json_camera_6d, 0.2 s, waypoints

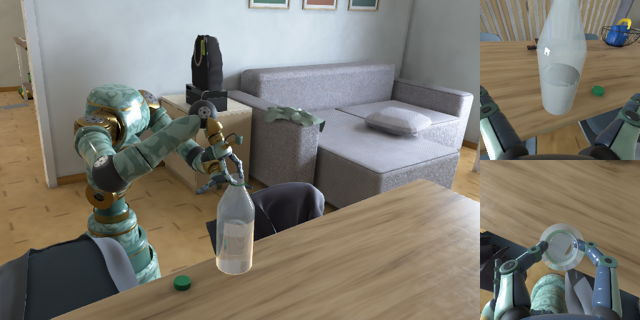R -6 44 999, 47 88 7, -46 31 -83, 25, tips 0 -18 95, 0 19 96. L -36 88 1117, 28 51 -81, -96 7 -29, 83, tips 0 73 79, 0 -73 80. Camera 656, 4 -93 -37
{"right": {"position": [-0.006, 0.044, 0.999], "rotation": [0.749, -0.362, -0.555, -0.464, 0.311, -0.829], "gripper": 0.025, "thumb": [0.000, -0.018, 0.095], "index": [0.000, 0.019, 0.096]}, "left": {"position": [-0.036, 0.088, 1.117], "rotation": [0.088, -0.859, -0.505, -0.955, 0.071, -0.287], "gripper": 0.083, "thumb": [0.000, 0.073, 0.079], "index": [0.000, -0.073, 0.080]}}

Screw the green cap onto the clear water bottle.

{"right": {"position": [-0.006, 0.045, 1.000], "rotation": [0.746, -0.359, -0.561, -0.472, 0.309, -0.826], "gripper": 0.011, "thumb": [0.000, 0.003, 0.085], "index": [0.000, -0.013, 0.077]}, "left": {"position": [-0.036, 0.088, 1.117], "rotation": [0.090, -0.858, -0.506, -0.957, 0.067, -0.283], "gripper": 0.083, "thumb": [0.000, 0.074, 0.079], "index": [0.000, -0.072, 0.081]}}
